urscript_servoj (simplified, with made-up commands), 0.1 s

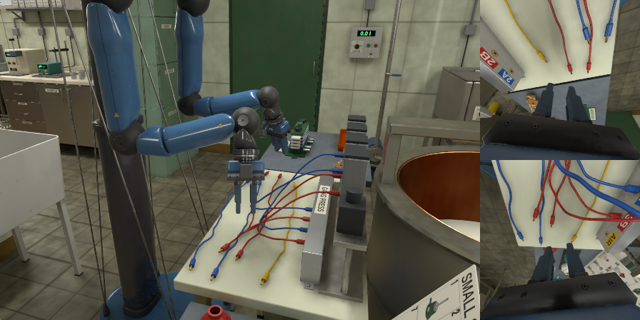R joints -15 -6 112 -22 -103 80, 411 -213 144, 12 -35 -93, 94 33 0, 27. L joints -5 -11 117 -20 -96 64, 399 263 144, 18 33 -93, -89 46 -1, 27. Torso joints 801. Base. Camera 646 -945 584, -30 88 -37, 95 32 0
right: servoj([-0.2609, -0.1070, 1.9519, -0.3912, -1.7958, 1.3937])
right: rq_move(181)
left: servoj([-0.0929, -0.1973, 2.0371, -0.3551, -1.6774, 1.1223])
left: rq_move(182)
set_torso([0.801])
set_base([0.000, 0.000, 0.0000])

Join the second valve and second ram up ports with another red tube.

right: servoj([-0.2534, -0.1020, 1.8477, -0.3882, -1.7613, 1.5734])
left: servoj([-0.0248, -0.1930, 1.9567, -0.3744, -1.6376, 1.2237])
set_base([0.000, 0.000, 0.0001])
